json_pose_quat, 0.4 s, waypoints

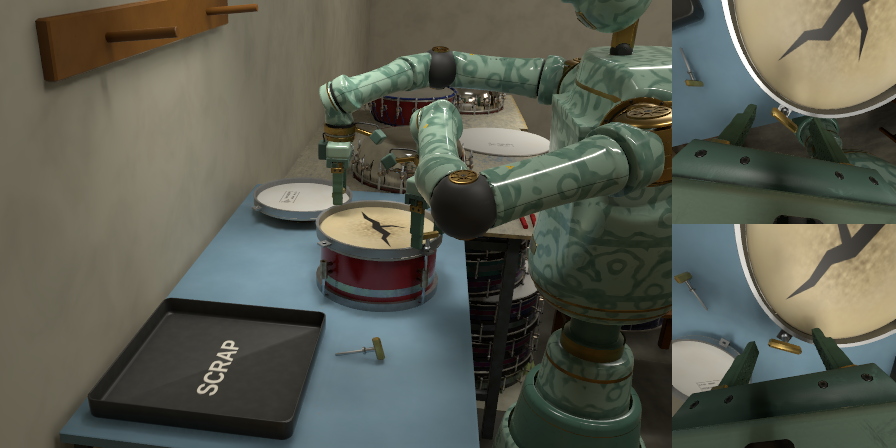R 554 -98 158, -2 -1 -100, -4 100 -1, 75. L 361 102 159, -1 -1 -100, -48 -88 1, 75. Base. Camera 388 1234 649, 12 -91 -39, -99 -14 2
{"right": {"position": [0.554, -0.098, 0.158], "rotation": [0.008, 0.020, -1.000, 0.003], "gripper": 0.075}, "left": {"position": [0.361, 0.102, 0.159], "rotation": [0.004, 0.969, -0.249, -0.002], "gripper": 0.075}, "base": [0.000, 0.000, 0.000]}

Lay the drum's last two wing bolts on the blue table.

{"right": {"rotation": [0.008, -0.443, -0.896, 0.007]}, "left": {"position": [0.360, 0.101, 0.159], "rotation": [0.005, 0.745, -0.667, 0.003]}}
